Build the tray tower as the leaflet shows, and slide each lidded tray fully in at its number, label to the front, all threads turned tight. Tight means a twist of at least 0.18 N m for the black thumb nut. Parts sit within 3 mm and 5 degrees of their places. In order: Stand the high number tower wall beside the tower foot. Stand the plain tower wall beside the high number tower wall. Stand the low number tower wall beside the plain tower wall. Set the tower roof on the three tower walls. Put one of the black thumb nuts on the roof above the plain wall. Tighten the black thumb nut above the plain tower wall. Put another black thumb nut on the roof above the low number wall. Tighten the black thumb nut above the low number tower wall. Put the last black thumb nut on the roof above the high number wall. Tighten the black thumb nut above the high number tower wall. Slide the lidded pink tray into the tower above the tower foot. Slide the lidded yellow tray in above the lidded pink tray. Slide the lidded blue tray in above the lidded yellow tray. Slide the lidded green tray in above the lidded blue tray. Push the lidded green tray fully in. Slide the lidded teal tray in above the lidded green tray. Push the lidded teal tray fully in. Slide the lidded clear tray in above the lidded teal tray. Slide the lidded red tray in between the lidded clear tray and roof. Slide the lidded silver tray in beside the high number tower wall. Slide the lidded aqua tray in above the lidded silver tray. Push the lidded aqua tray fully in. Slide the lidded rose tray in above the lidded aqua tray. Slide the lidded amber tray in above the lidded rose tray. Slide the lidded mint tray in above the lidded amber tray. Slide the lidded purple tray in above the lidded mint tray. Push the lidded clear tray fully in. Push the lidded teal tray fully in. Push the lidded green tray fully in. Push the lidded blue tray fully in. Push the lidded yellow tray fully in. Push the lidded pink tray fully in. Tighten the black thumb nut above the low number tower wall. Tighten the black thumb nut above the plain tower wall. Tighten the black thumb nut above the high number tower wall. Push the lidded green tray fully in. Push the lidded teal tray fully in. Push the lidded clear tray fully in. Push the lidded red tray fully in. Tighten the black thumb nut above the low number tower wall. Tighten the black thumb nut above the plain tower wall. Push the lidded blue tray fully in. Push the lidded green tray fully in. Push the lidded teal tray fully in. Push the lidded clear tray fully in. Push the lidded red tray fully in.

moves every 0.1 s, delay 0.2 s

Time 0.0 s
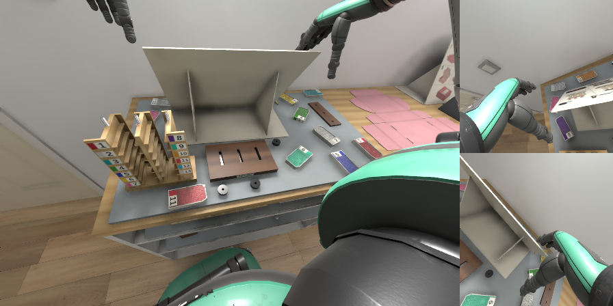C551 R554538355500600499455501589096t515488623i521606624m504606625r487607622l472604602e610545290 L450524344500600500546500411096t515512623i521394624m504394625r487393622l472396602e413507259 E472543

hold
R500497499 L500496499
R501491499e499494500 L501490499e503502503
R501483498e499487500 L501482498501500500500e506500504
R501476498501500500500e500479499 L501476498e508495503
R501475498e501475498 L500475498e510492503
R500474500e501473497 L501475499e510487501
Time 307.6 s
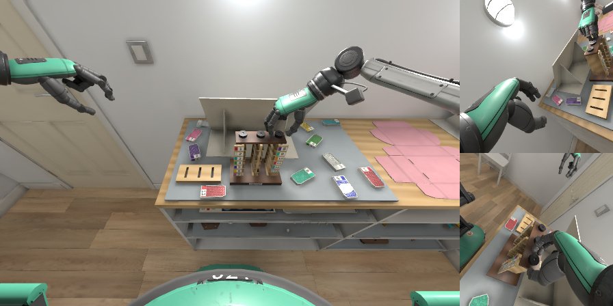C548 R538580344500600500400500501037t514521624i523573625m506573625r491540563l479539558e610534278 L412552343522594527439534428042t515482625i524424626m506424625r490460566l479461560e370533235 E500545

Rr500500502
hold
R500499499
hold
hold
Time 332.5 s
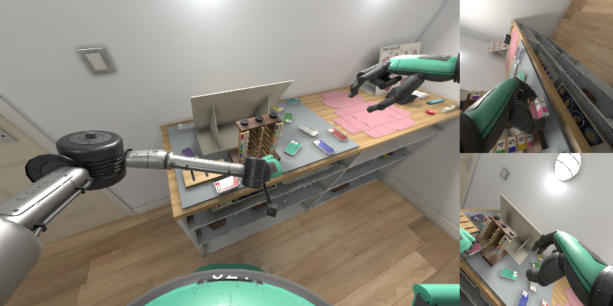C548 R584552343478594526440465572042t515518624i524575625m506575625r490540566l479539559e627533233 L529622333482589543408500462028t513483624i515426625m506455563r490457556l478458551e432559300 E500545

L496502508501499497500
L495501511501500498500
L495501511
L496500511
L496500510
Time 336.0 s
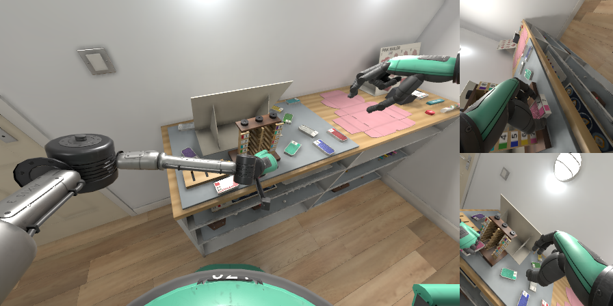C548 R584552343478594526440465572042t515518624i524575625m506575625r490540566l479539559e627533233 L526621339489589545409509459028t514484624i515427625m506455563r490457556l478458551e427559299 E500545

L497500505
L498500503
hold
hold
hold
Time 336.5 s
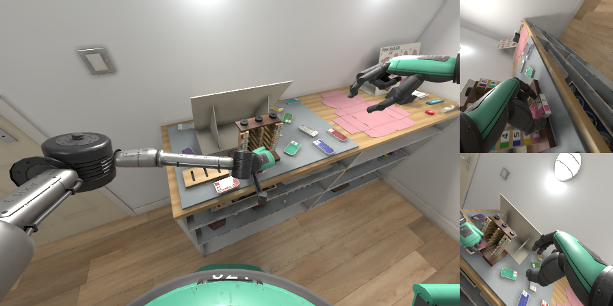C548 R584552343478594526440465572042t515518624i524575625m506575625r490540566l479539559e627533233 L525621342489589545409509459028t514483624i515426625m506455563r490457556l478458551e427559299 E500545

L498500502503500501500
L497501505506500502500
L496502508509499504500
L495503510512499505500
L495503511514500505500
L495503511513500504500e504503500
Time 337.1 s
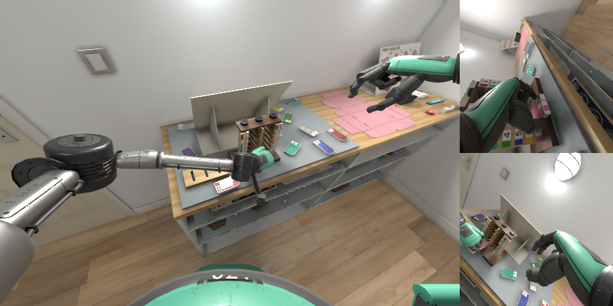C548 R584552343478594526440465572042t515518624i524575625m506575625r490540566l479539559e627533233 L524621344486585551409509460028t514483624i515426625m506455563r490457556l478458551e428560299 E500545

L496502509509500503500
L496501507506500502500t502484497i502515497
L498500503t501494499i501505499
Lt500501500i500499500
hold
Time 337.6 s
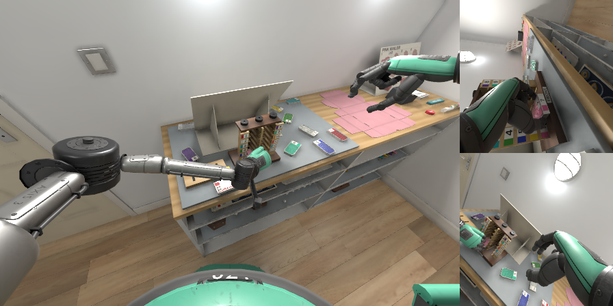C548 R584552343478594526440465572042t515518624i524575625m506575625r490540566l479539559e627533233 L522622350481572567408511462028t514483624i515426625m506455563r490457556l478458551e429561298 E500545

Lt500502500i500499500
Lt500502500i500498500
Lt500506500i500494500m500500502r500501501l500501501
Li500493500m500501506r500501502
Lt501503500r500502506l500501504
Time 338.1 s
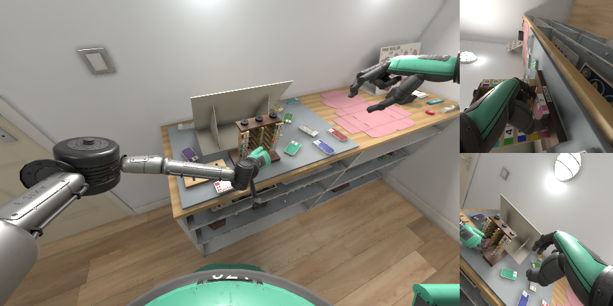C548 R584552343478594526440465572042t515518624i524575625m506575625r490540566l479539559e627533233 L522622350481572567408511462032t514486624i515423625m506455563r490457556l478458551e429561298 E500545

Li500498500m500500506r500501504l501501504
Lm500500506r500503504l501501506
Lr500502504
Ll500501504
Lm500500501l500500502
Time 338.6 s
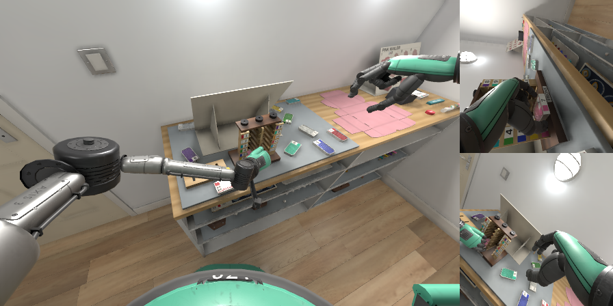C548 R584552343478594526440465572042t515518624i524575625m506575625r490540566l479539559e627533233 L522622350481572567408511462039t515490624i515417625m506456571r490459561l479460556e429561298 E500545

L500500499r500499501
L502500495r500499501
L504499490r500499501
L506499485
L508500482r500500501
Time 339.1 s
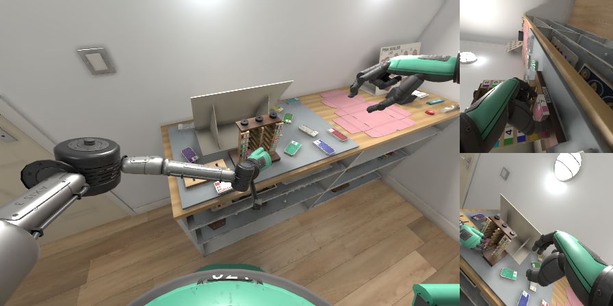C548 R584552343478594526440465572042t515518624i524575625m506575625r490540566l479539559e627533233 L523622349481572567408511462039t515490624i515417625m506456574r490460565l478461559e429562298 E500545

L511503485499500503500
L514505493498500505500
L514506501498501506500
L512506507498501506500
L506503511498501504500
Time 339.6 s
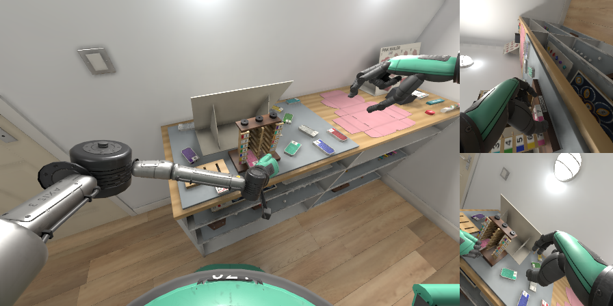C548 R584552343478594526440465572042t515518624i524575625m506575625r490540566l479539559e627533234 L528624342477572566408506462039t515490624i515417625m506456574r490460566l478461559e434564298 E500545

L499498512
L495496512500500500500e498493503
L495497511
L497498507
Lt498499500
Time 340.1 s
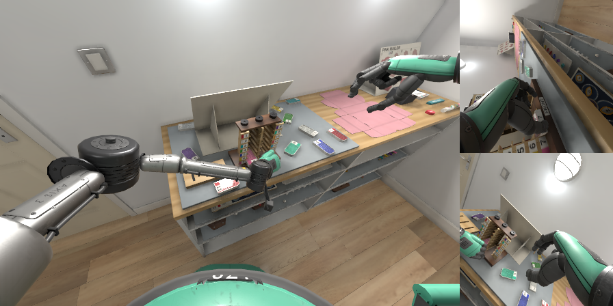C548 R584552343478594526440465572042t515518624i524575625m506575625r490540566l479539559e627533233 L529624348475572565407500463039t516490624i515417625m506456574r490460566l478461559e439562300 E500545

L499500501
L500500499t496499500
L501500497t495499500
L502500494t495499500
L504496487
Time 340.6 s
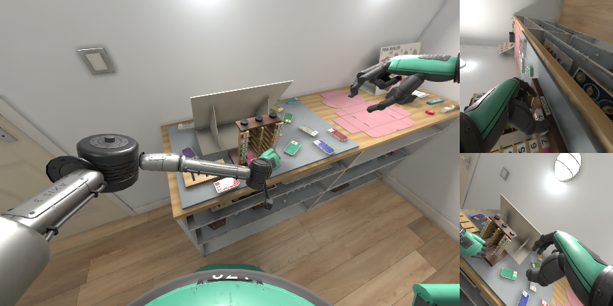C548 R584552343478594526440465572042t515518624i524575625m506575625r490540566l479539559e627533233 L529624348474572565407500463038t517490624i515417625m506456574r490460566l478461559e439561300 E500545

L507493481t500501500
L507492482t502501500
L506493486
L503495493
hold
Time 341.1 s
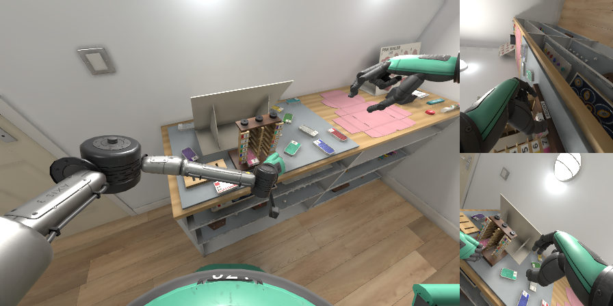C548 R584552343478594526440465572042t515518624i524575625m506575625r490540566l479539559e627533234 L532621341475572565407501463038t514490624i515417625m506456574r490460566l478461559e440562300 E500545

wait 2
Rt500499500i499502500
Rt500493501i498509502m500491497
Rt500482501i495520501m499476480
Rt500475499i495525499m500470459
Rt500477498i494521497m501479459
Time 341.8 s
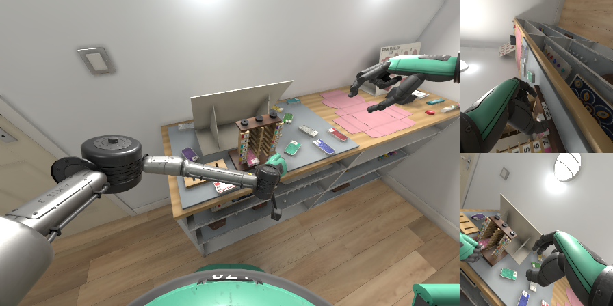C548 R584552343478594526440465572044t515517625i523578626m506573624r490540566l479539559e627533233 L532620340475572565407500463038t515490624i515417625m506456574r490460566l478461559e440562300 E500545

hold
hold
Ri499501500m500500494
hold
hold
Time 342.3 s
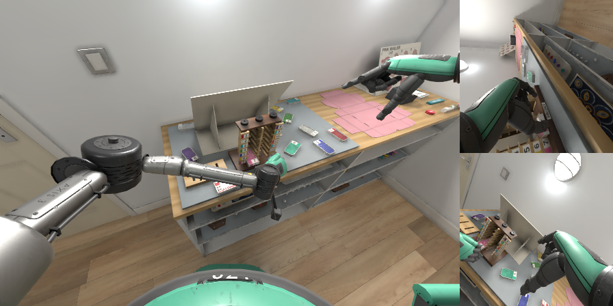C548 R584552343478594526440465572070t515489623i516604624m506543579r490540566l479539559e627533233 L532620340475572565407500463038t515490624i515417625m506456574r490460566l478461559e440562300 E500545

L500493499499499499500
L500485498498499498500e497492503
L498473496496498495500e492487504
L494462495494496493500
L485456495493495491500
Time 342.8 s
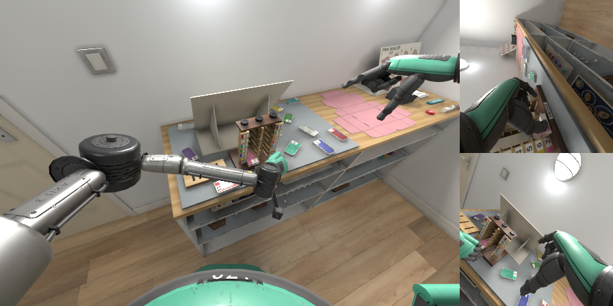C548 R584552343478594526440465572071t515488623i516606624m506543575r490540566l479539559e627533233 L533617339475573563407501462038t515490624i515417625m506456574r490460566l478461559e440560300 E500545

L476456496493495490500
L465460497492495490500e457485495
L456465497492494490500e449486489
L450470498492494489500e446487482
L447474498492494489500
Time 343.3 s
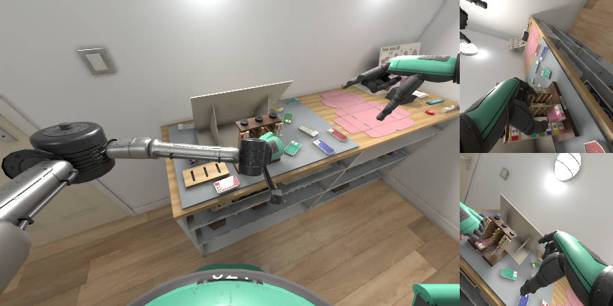C548 R584552343477594526440465572071t515488623i516606624m506543575r490540566l479539559e627533233 L523597337484584552412511454038t515490624i515417625m506456574r490460566l478461559e424553300 E500545

L446477499493494489500
L445479499493495489500
L444481499493495489500
L444482499493494489500
L444482500493494489500e459481446
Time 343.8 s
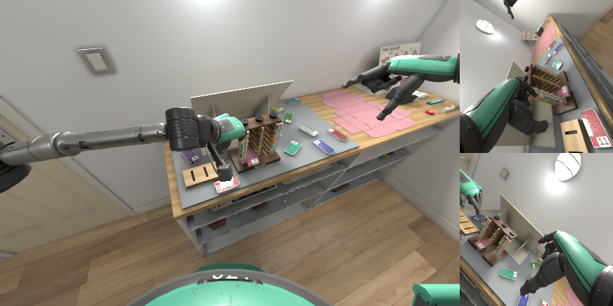C548 R584552343477594526440465572071t515488623i516606624m506543575r490540566l479539559e627533233 L496583335498592539421522443038t515490624i515417625m506456574r490460566l478461559e394547285 E500545

L444482500494495489500e466479443
L444482501494495489500
L445482502495495489500
L445482503496496491500
L445481504497497494500
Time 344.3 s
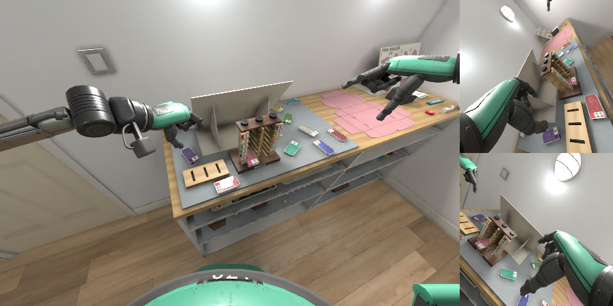C548 R584552343477594526440465572071t515488623i516606624m506543575r490540566l479539559e627533234 L463572335516594529434532432038t515490624i515417625m506456574r490460566l478461559e372537250 E500545

L447480505498498497500
L448480507
L448480510499500499500
L449480511
L454481512
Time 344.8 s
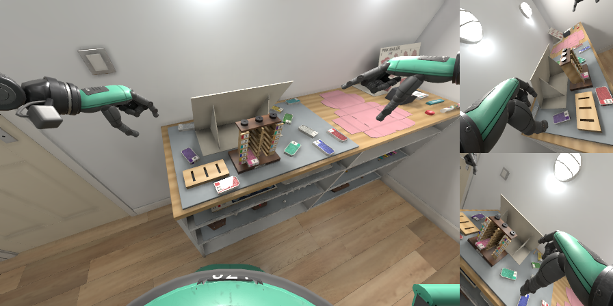C548 R584552343477594526440465572071t515488623i516606624m506543575r490540566l479539559e627533234 L437563337522594527440535428038t515490624i515417625m506456574r490460566l478461559e370533235 E500545

L461483511
L472488508
L483493505
L492496503
hold
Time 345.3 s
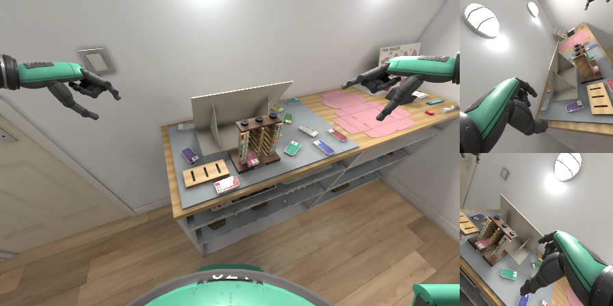C548 R584552343478594526440465572071t515488623i516606624m506543575r490540566l479539559e627533233 L415553342523594526440535428038t515490624i515417625m506456574r490460566l478461559e370532234 E500545

hold
hold
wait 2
B501496503
B501489512
B502480523
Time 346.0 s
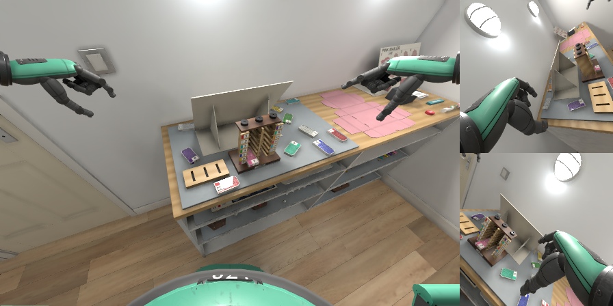C548 R584552343478594526440465572071t515488623i516606624m506543575r490540566l479539559e627533233 L412552343523594526440535428038t515490624i515417625m506456574r490460566l478461559e370532234 E500545

B504471533
B505462542
B506454551
B507449558
B509445562
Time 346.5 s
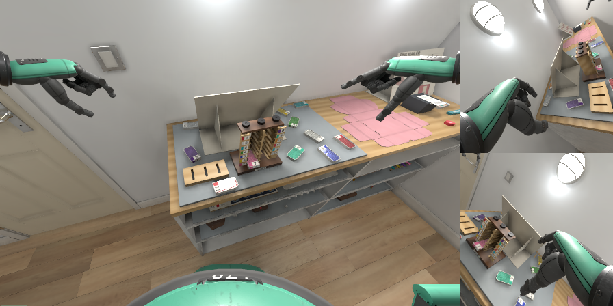C548 R584552343478594526440465572071t515488623i516606624m506543575r490540566l479539559e628533234 L412553343523594526440535428038t515490624i515417625m506456574r490460566l478461559e371532235 E500545

B509443565
B509442566
B509443566
B509445563
B508449558
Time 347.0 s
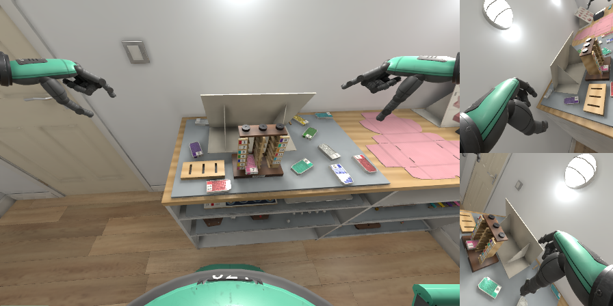C548 R584552343478594526440465572071t515488623i516606624m506543575r490540566l479539559e627533234 L412552343523594526440535428038t515490624i515417625m506456574r490460566l478461559e370532235 E500545

B507454552
B505460545
B504468536
B503478525
B502488515
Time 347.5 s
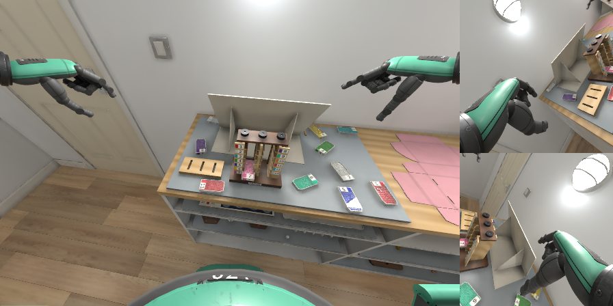C548 R584553343477594526440465572071t515488623i516606624m506543575r490540566l479539559e626533233 L412552343522594526440535428038t515490624i515417625m506456574r490460566l478461559e369532234 E500545

B500495506
B497495506
B494490512
B492484520
B489478527
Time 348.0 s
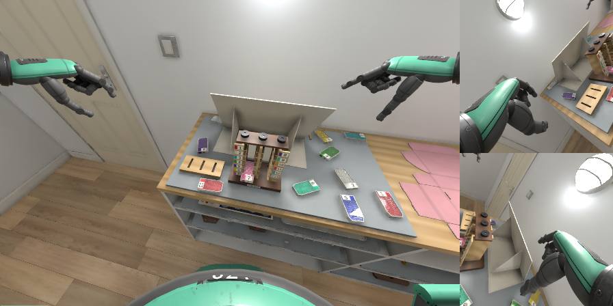C548 R584552343478594526440466572071t515488623i516606624m506543575r490540566l479539559e627533233 L413553343523594526440535428038t515490624i515417625m506456574r490460566l478461559e370532234 E500545

B486472533
B484467539
B483464544
B482461548
B480458551
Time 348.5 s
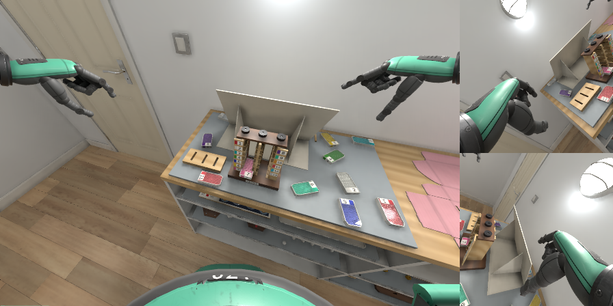C548 R584552343478594526440465572071t515488623i516606624m506543575r490540566l479539559e629533235 L412552343523594526440535428038t515490624i515417625m506456574r490460566l478461559e372532231 E500545

B479456554
B479456555
B480456555
B480456553
B480458551
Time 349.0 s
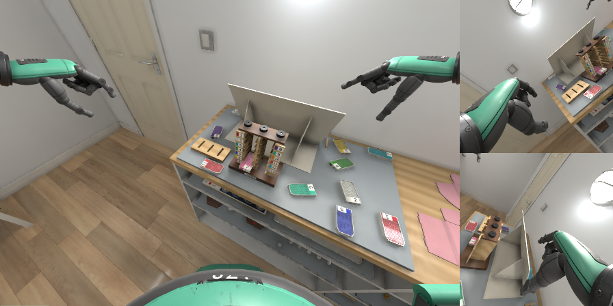C548 R584552343478594526440465572071t515488623i516606624m506543575r490540566l479539559e627533234 L412552343523594526440535428038t515490624i515417625m506456574r490460566l478461559e370532235 E500545

B481461548
L500500500 B483465544
B485468539
B487473533
B489479527
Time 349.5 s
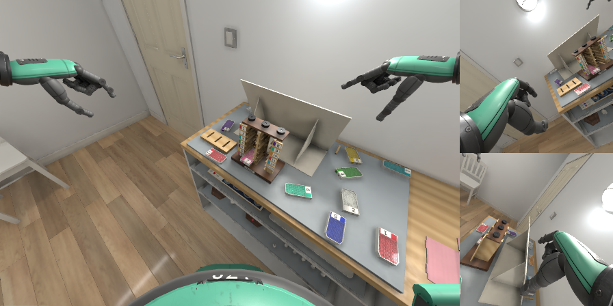C548 R584552343477594526440465572071t515488623i516606624m506543575r490540566l479539559e626533234 L412552343523594526440535428038t515490624i515417625m506456574r490460566l478461559e369532235 E500545

B492485520
B495490512
hold
hold
hold
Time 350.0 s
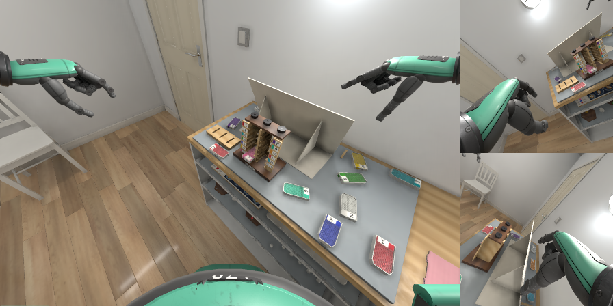C548 R584552343477594526440465572071t515488623i516606624m506543575r490540566l479539559e626533234 L412552343522594526440535428038t515490624i515417625m506456574r490460566l478461559e369532235 E500545

hold
hold
hold
hold
hold
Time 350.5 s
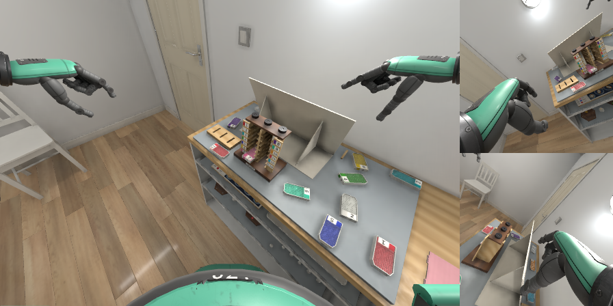C548 R584552343478594526440465572071t515488623i516606624m506543575r490540566l479539559e627533233 L412553343523594526440535428038t515490624i515417625m506456574r490460566l478461559e370532234 E500545

hold
hold
hold
hold
hold
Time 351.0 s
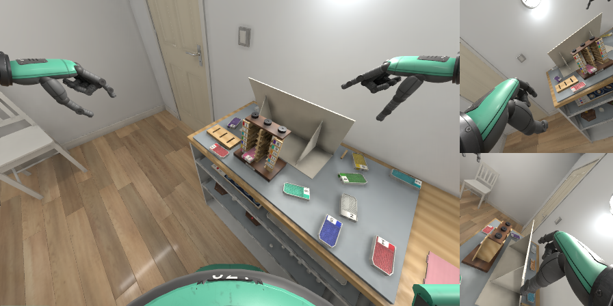C548 R584552343478594526440465572071t515488623i516606624m506543575r490540566l479539559e627533233 L412552343523594526440535428038t515490624i515417625m506456574r490460566l478461559e370532234 E500545

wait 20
R504503500500499499500t500501500i499499500
R509508501500498498500t500505501i499495501
R517516502500497496500
R524522502501495493500t500506501i500493501
R530528502501493492500t500505501i500494501
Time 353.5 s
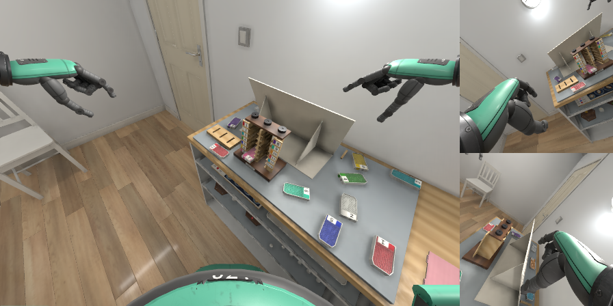C548 R587555343479594526438467571067t515491624i515602624m506543575r490540566l479539559e627533234 L412552343523594526440535428038t515490624i515417625m506456574r490460566l478461559e370532234 E500545

R533531503501493491500t500512502i500487502m500500498r500500498l500500499
R534533503502493491500t500504500i500495500m500500499r499500500l500499500
R534533503502493491500t500505500i500496500m500500501
R533535503502492490500t500506499i500499499m500500501r500500501l500500501
R531535502502492490500t500508500i500496500
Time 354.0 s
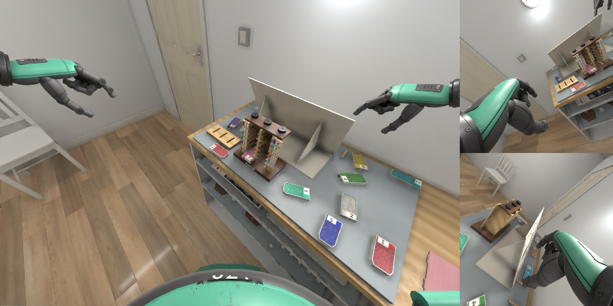C548 R604571344490596527425475561051t515501625i515590626m506543573r490540565l479539559e627534235 L412552343523594526440535428038t515490624i515417625m506456574r490460566l478461559e370532234 E500545

R530537502503493491500t500502500i500496500
R528538502503493491500t500503500i500496500
R526539502503493490500t500505500i500494500m500500499r500500499l500500499
R525540502503493490500t500499500i500499500m500501500r500501500l501500500
R524541502504492491500t500501500i500496500m499500500r500501500
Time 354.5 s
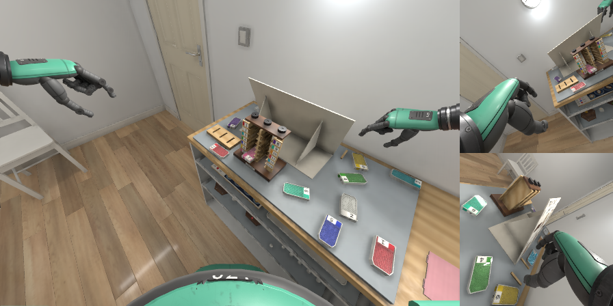C548 R620591346502595530414486549042t515507625i515586625m506543574r490540566l479539560e626535241 L412552343523594526440535428038t515490624i515417625m506456574r490460566l478461559e370532234 E500545

R522542502504492491500t500499500i500501500m500500501r500500501
R520539501504493492500i500501500
R517533501504495493500
R513523500503496495500
R508514500501497497500
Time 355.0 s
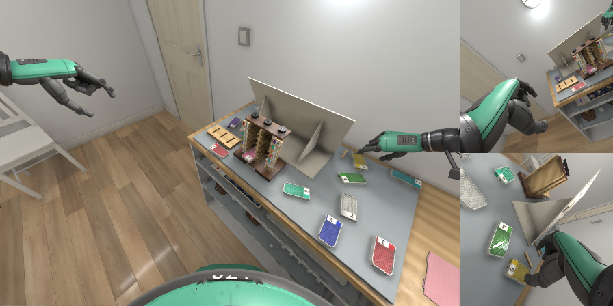C548 R632613347511592538407497535040t515509625i515584626m506544575r490540566l479539560e625540249 L412552343523594526440535428038t515490624i515417625m506456574r490460566l478461559e370532234 E500545

R503506500501499498500
hold
R500499500
hold
R500501500
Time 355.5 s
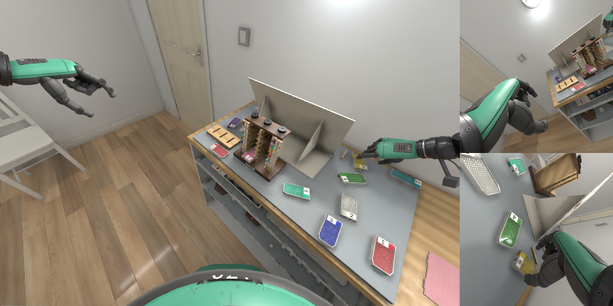C548 R635618347514590540405500532040t515509625i515585626m506544575r490540566l479539560e624542251 L412552343523594526440535428038t515490624i515417625m506456574r490460566l478461559e370532234 E500545

R500504500
R500509499
R500515500499501500500e498503508
R499520501e496504509
R500519502e496509509
R501517501i500498500
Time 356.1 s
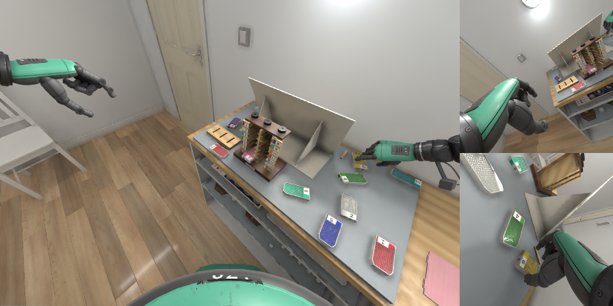C548 R635622347514591540406500533040t515509625i515585626m506544575r490540566l479539560e623543253 L412552343523594526440535428038t515490624i515417625m506456574r490460566l478461559e370532234 E500545

R501512501t500502500i500496500
R501507501i500496500
R500504501i500495500
Rt500503500i500495500
Ri500495500
